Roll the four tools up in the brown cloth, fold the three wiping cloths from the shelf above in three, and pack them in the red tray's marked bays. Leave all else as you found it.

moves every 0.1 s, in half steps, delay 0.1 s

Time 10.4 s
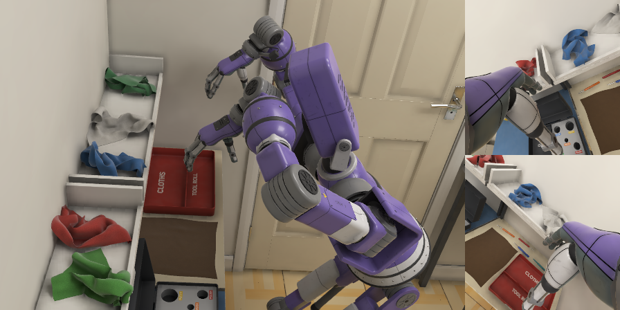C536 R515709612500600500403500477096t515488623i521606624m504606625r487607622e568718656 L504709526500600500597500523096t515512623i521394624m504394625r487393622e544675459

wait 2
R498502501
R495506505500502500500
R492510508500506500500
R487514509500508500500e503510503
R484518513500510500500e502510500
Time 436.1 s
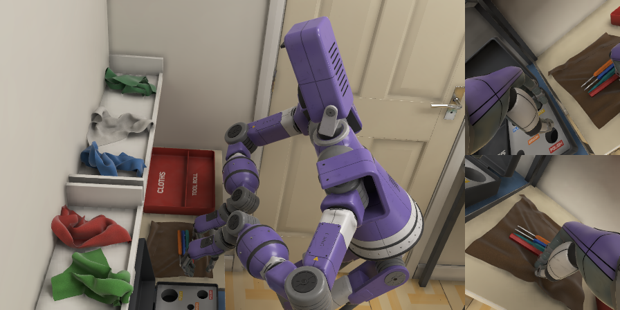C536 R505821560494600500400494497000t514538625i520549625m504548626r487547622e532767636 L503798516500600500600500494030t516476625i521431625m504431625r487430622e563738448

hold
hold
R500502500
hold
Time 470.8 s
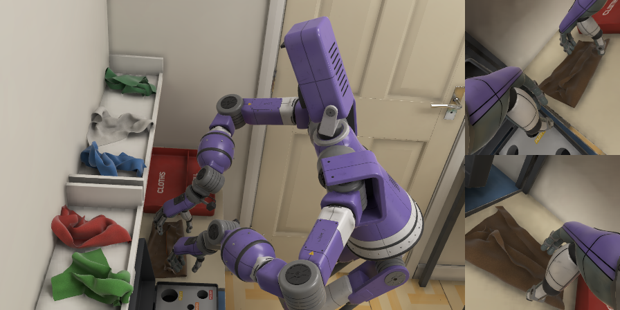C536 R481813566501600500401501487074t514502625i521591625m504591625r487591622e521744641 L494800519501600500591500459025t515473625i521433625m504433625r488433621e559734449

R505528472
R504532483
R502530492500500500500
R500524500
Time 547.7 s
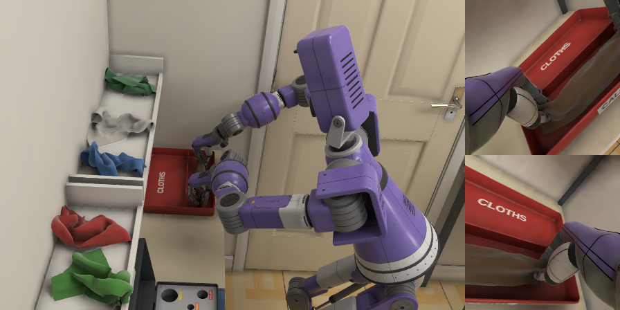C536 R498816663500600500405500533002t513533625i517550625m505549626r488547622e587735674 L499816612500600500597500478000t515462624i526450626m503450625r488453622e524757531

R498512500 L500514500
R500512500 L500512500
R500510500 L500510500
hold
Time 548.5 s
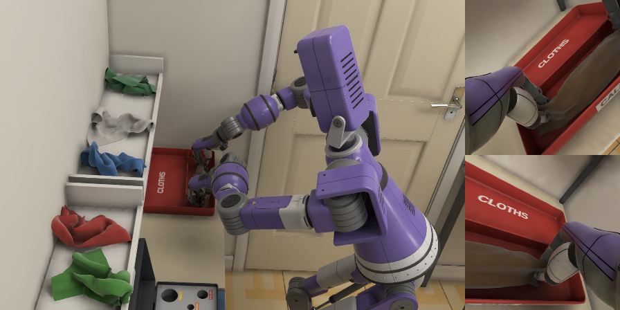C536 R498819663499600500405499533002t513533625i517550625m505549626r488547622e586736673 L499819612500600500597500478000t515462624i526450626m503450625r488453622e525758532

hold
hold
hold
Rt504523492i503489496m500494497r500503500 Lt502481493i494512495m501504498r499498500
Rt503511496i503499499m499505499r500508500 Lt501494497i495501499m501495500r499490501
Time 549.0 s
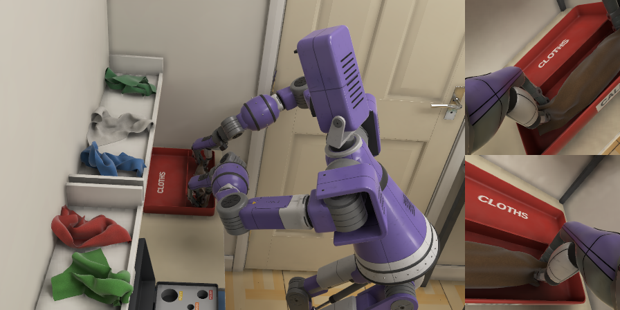C536 R498819663499600500405499533002t513533625i517550625m505549626r488547622e586736673 L499819612500600500597500478000t515462624i526450626m503450625r488453622e525758532

Rt502498499i503513500m499515500r499517500 Lt500507500i495488500m501485501r500486500
Rt501494499i500516501m500516499r500514500 Lt500511500i499485500m501485500r500484500
Rt501492500i500518499m500515499r501508499 Lt501513501i498485499m500486500
Ri500510499m500506500r500507500 Lt500507501i499491499m500494500r500493500
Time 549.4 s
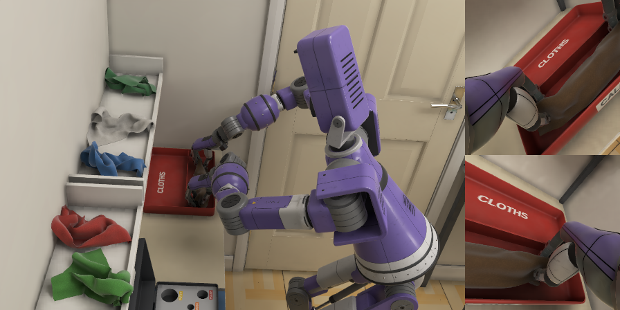C536 R498819663499600500405499533013t515532624i521558626m504561626r487561622e586736673 L499819612500600499597500478012t515467624i522441626m504438625r487440622e525758532

Rt500498500i500503499r500505500 Li499498499m500498500
hold
Ri500499500
hold
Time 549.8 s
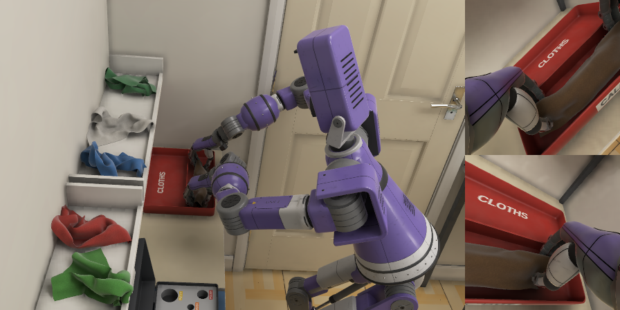C536 R498819663499600500405499533026t515527624i521567625m504567626r488567622e586736673 L499819612500600500597500478026t515474625i521433625m504433625r487433622e525758532

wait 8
R500496500 L500496500e496490501
R500488500 L500488500
R500478500 L500476500
R502468500 L502468500500500500500
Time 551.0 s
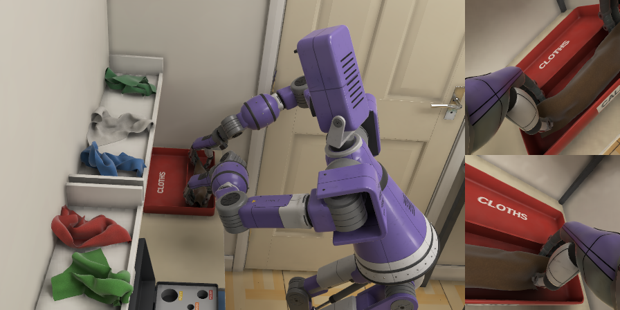C536 R498817663499600500405499533026t515527624i521567625m504567626r488567622e587736673 L499817612500600500597500478026t515474625i521433625m504433625r487433622e524757532

R502460500e507478506 L502460500
R500454500 L500454500
R500454500500500498500 L500454500
R500454498 L500452502
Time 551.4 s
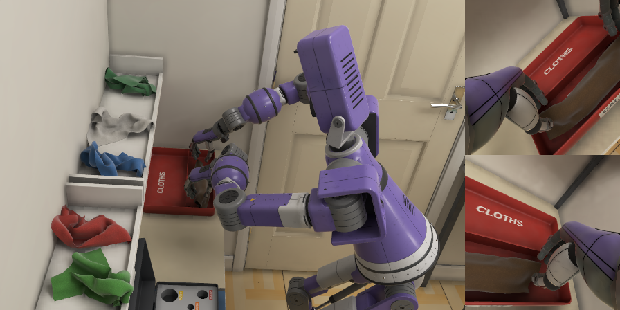C536 R498809663499600500405499533026t515527624i521567625m504567626r488567622e588732675 L499809612500600500597500478026t515474625i521433625m504433625r487433622e523754531

R500456500 L500456500
R500462500 L500462500
R500470500 L500470500e492480500
R500478500 L500478502
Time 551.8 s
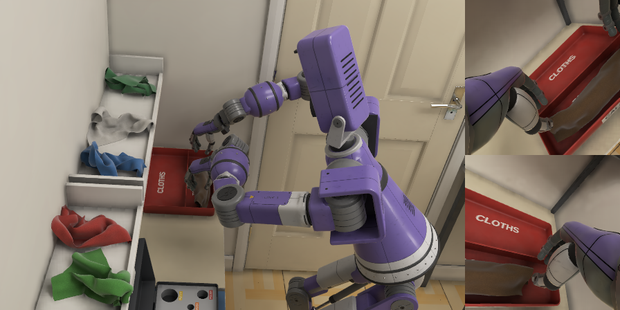C536 R498800663500600500405500533026t515527624i521567625m504567626r488567622e590729675 L499800613500600500597500478026t515474625i521433625m504433625r487433622e521750531

R500486500 L500488500500500500500
L500494500
hold
hold
R500498500t500499500i500501500m500501499r500501500 L500498500r500499500
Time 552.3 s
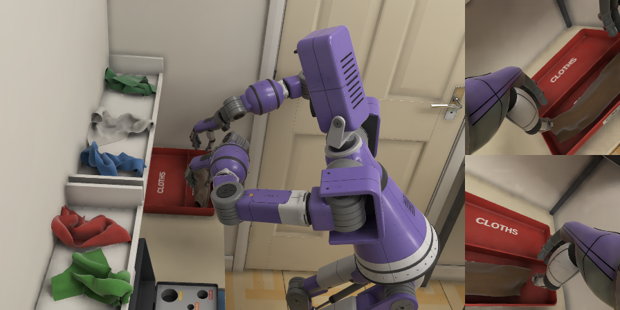C536 R498798663500600500405500533026t515527624i521567625m504567626r488567622e591729676 L499798613500600500597500478026t515474625i521433625m504433625r487433622e520748531

R498488493500498502500t500494500i500506500m500506499r500506500 L500488492501498502500t500505499i500494500m500494500r500494500
R498472485501496504500m500506500 L499474481501498504500
R497454472502494507500 L498458467500496506500
R497442464502492507500 L497444456500496506500
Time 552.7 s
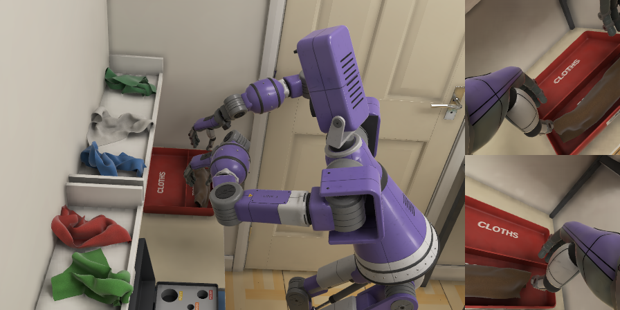C536 R498794661498600501405498531036t515522624i521572625m504572625r488573622e592728676 L499795610498600500598502479035t515478624i521428625m504428625r487428622e519747529

R496430458502492509500 L496432450502496509500
R495424455501490511500 L495428445502494509500e479464453
R494420451501490511500 L496424441501494511500
R494420451501490511500e494478499 L495422441501494511500
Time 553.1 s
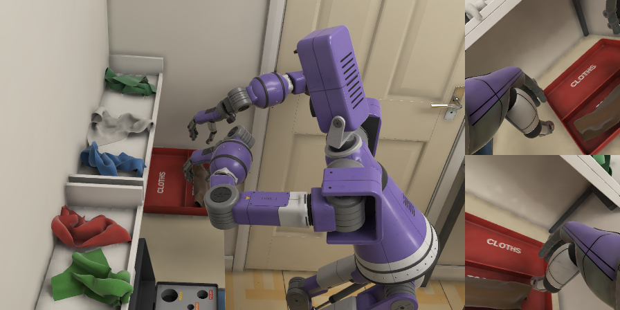C536 R497780653491600502404491525037t515521624i521573625m504573625r488573622e593726676 L498781600491600502598509482036t515479624i521427625m504427625r487427622e515742521

R494418449503490511500e492478498 L495422441501494511500
R494422451503490511500e490478498 L494424443499494510500e485438453
R491422448501490511500 L493426440499494510500e488432451
R489424448502490509500 L491424438500494508500e492420444
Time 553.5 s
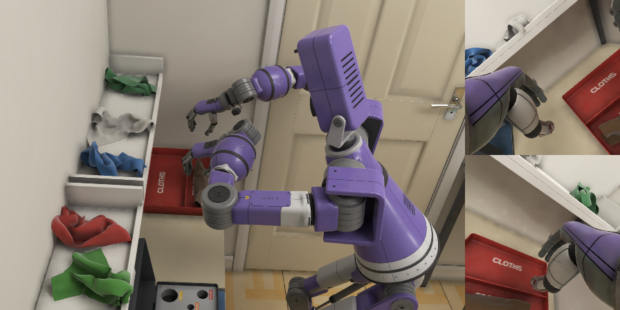C536 R495764643483598503403483518037t515521624i521573625m504573625r488573622e592721676 L496765588483599503598517486036t515479624i521427625m504427625r487427622e512733511

R484426440502492509500 L487426437502494509500e499418440
R481430437500492508500 L483430436500494508500e505424441
R479434435500492508500 L479430437500494508500e510436438
R478436434500492508500 L478432434500494508500
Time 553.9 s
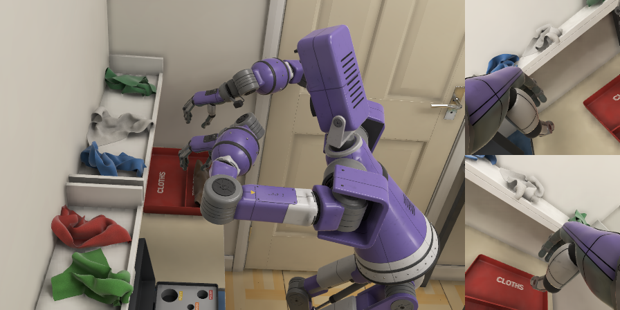C536 R491749630477597502403477512037t515521624i521573625m504573625r488573622e586717674 L493750575477597503597523491036t515479624i521427625m504427625r487427622e511717499

R476434432500492508500 L474430431500492508500
R475436430500490508500 L474434431500492508500e524448438
R474438431500492508500 L474436433500494508500e528448439
R476436432500492508500 L476434434500494508500
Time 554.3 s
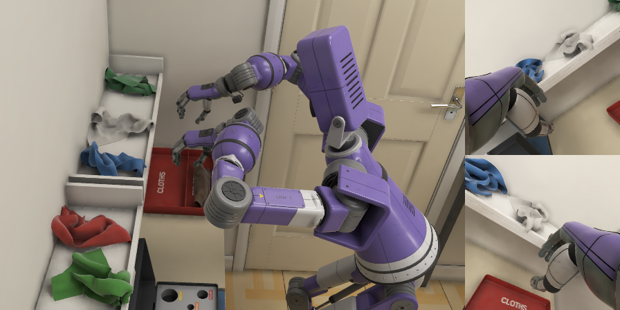C536 R486735616471596501404471506037t515521624i521573625m504573625r488573622e576712670 L488736561470596502595530495036t515479624i521427625m504427625r487427622e515708486

R476436432500492508500 L474434431500492508500
R476440434502492509500 L474436433500492508500
R478446441500494508500 L478444443499494506500
R482452450500494506500e471470470 L481452452499496506500
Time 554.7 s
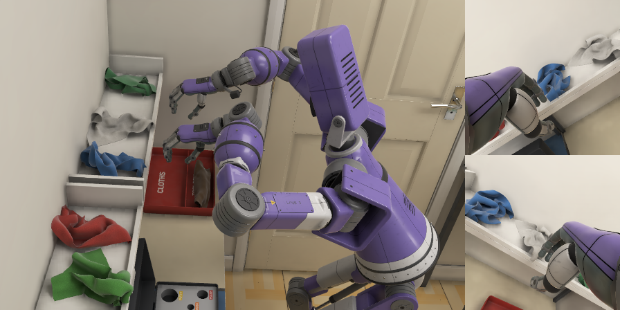C536 R481723603466594500406466501037t515521624i521573625m504573625r488573622e565706663 L482723547465594501594535500036t515479624i521427625m504427625r487427622e520702474

R487466464501496504500 L487466464499496504500
R490474475501496504500 L490474475501496504500
R495486486 L495486486
hold
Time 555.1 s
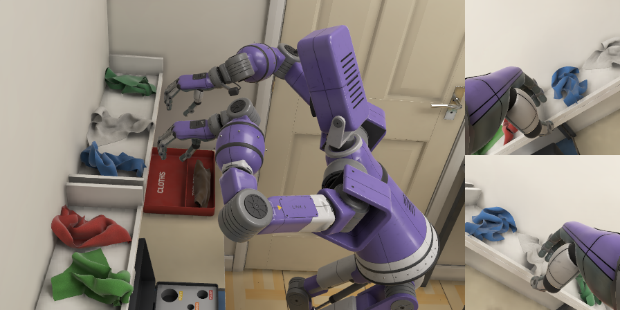C536 R478716596463593499407463498037t515521624i521573625m504573625r488573622e560701658 L480716540463593500593537503036t515479624i521427625m504427625r487427622e524701468

hold
hold
L493500504499504498500t500499500i500501500m500502500r500502499
L487502509499508498500t500497500m500501500e500500498
L480502515499514496500t501491499i500504500m500502500r500501500e500500498
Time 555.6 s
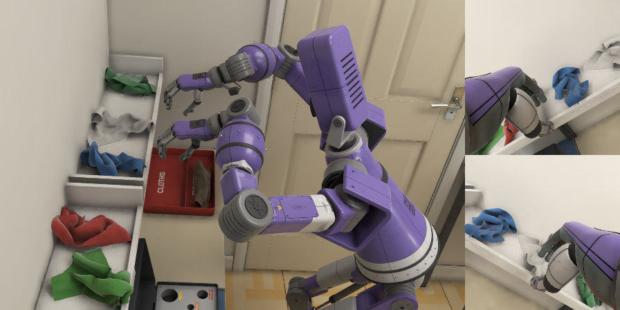C536 R478716595463593499407463498037t515521624i521573625m504573625r488573622e560701657 L479716540463593500593537502036t515479624i521427625m504427625r487427622e524701468

L475502518497518495500t500500501i500499500m499500500
L468502521498522493500t500494500i500503500m500503500
L467504525498522493500t500504501i500500501m500501500
L464504526498524493500t500503500
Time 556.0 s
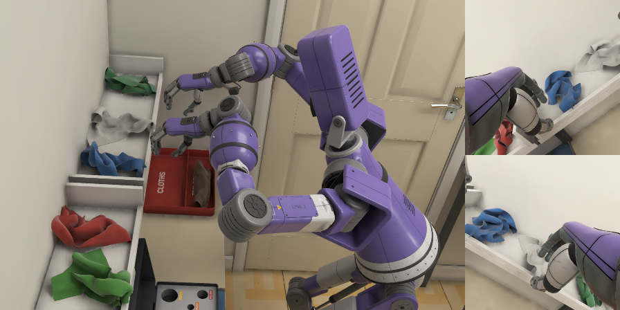C536 R478716596463593499407463498037t515521624i521573625m504573625r488573622e560701657 L474716544467594502594534490031t515475624i521429625m504429625r487428622e523701468

L464504528498524493500i500499500m500499500
L464504526500524494500
L465504524500524494500
L464502526498524493500
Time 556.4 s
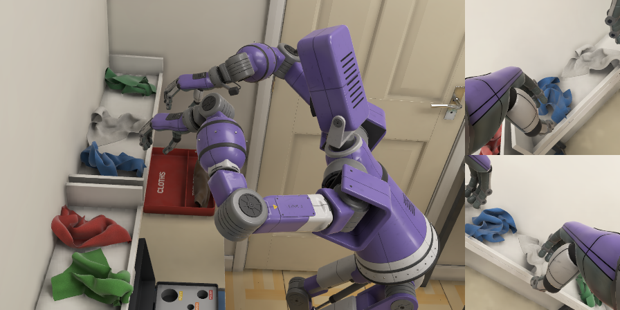C536 R478716596463593499407463498037t515521624i521573625m504573625r488573622e560701657 L467717550472596505592528474033t515477624i521429625m504429625r487428622e521703471

L464504526498524493500
L464504526498524493500e490498524
L463504526497524495500
L464502526497524495500
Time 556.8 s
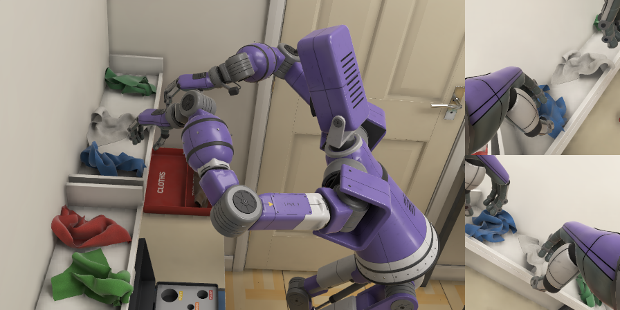C536 R478716596463593499407463498037t515521624i521573625m504573625r488573622e560701657 L460718555479597508588522457033t515478624i521429625m504429625r487428622e519704476

L464504526498524493500
L464504526498524493500
L464506526498522493500
L464508526498522493500
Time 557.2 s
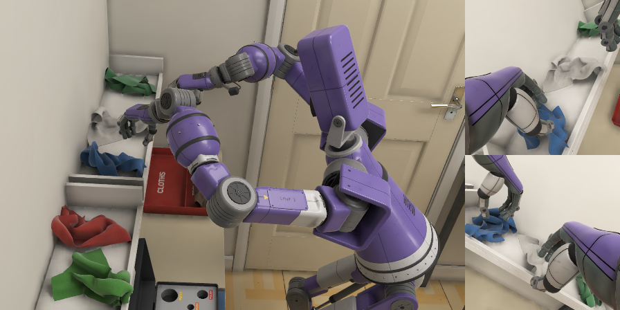C536 R478716596463593499407463498037t515521624i521573625m504573625r488573622e560701657 L453719561485598509580517442033t515478624i521429625m504429625r487428622e516705483

L464512526498522493500
L466520526494522492500
L469530525493520494500
L472542522493518494500
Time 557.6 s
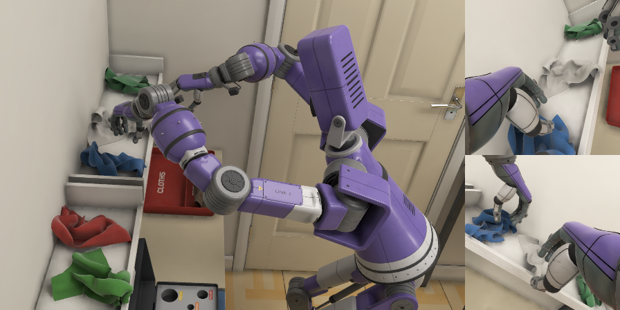C536 R478716595463593499407463498037t515521624i521573625m504573625r488573622e560701657 L446721566492599508571511430033t515478624i521429625m504429625r487428622e513705495

L475552518493514494500
L484554513495508497500
L492550506498504500500
L498540500
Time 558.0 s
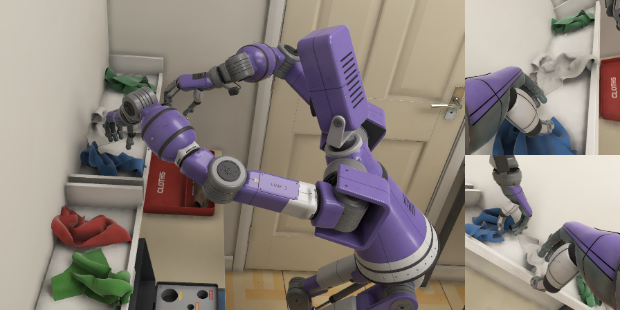C536 R478716596463593499407463498037t515521624i521573625m504573625r488573622e560701657 L442731570497600504563505423033t515478624i521429625m504429625r487428622e512708506

L499530498
L500516500
hold
hold
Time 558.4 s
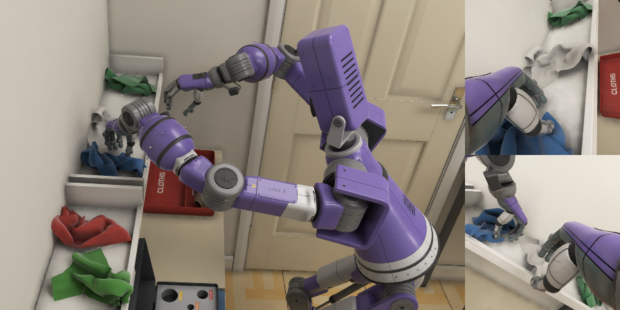C536 R478716595463593499407463498037t515521624i521573625m504573625r488573622e560701657 L441738570497600504563505422033t515478624i521429625m504429625r487428622e512712504

L500500500
hold
L500506500498500500500
L500510500497500497500
L500512502497500497500
L500510502497500497500
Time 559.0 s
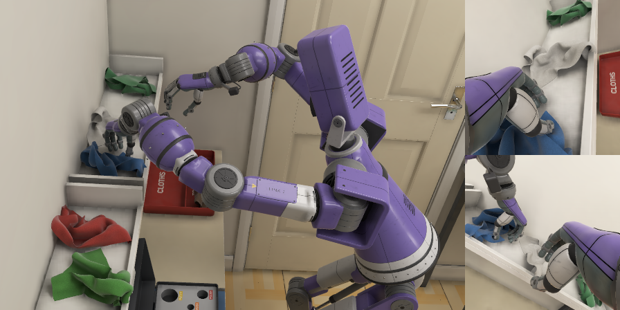C536 R478716595463593499407463498037t515521624i521573625m504573625r488573622e560701657 L441739570498600503563504422033t515478624i521429625m504429625r487428622e512713505

L500512500
L498512500497498497500
L498510500
L498506501
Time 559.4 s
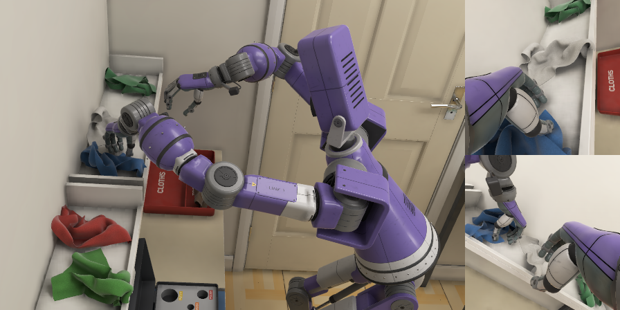C536 R478715595463593499407462498037t515521624i521573625m504573625r488573622e560701657 L442740570499600501563501422033t515477624i521429625m504429625r487428622e512712507

L498504500
hold
Lt501500501
hold
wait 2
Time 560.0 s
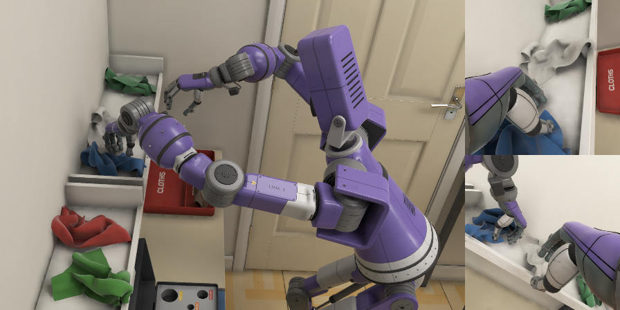C536 R478716595463593499407463498037t515521624i521573625m504573625r488573622e560701657 L441740570500600500564500423033t515477625i521429625m504429625r487428622e512712507

Lt501497500i500502500m500502500r500503500
L498504500t500494500i500504500m500505500r500506500
Li500504500
Lt500494499i500504500m500505500r500506500
Lt500494499i500504500m500505500r500506500
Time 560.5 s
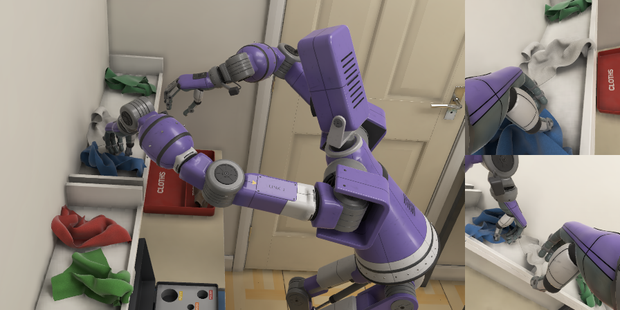C536 R478716595463593499407463498037t515521624i521573625m504573625r488573622e560701657 L441740570500600500564500423024t515473625i521433625m504434625r487434622e512712507

L500502500t500495500i500504500m500505500r500506500
Li500504500m500505500r500506500
Lt500496500i500504500m500505500r500506500
Lt500495500i500504500m500505500r500506500
